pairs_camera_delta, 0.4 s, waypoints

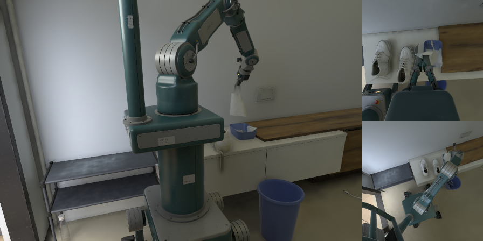R 329 -212 1422, -14 56 81, 96 -11 24, 0. Base. Camera 1052, -3 -96 -29

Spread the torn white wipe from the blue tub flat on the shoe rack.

position x=-95 y=+9 z=-18 rotation rx=-0.7 ry=-6.8 rz=-1.4 grip=-1 | base forward=+0 left=+0 turn_left=+0.0
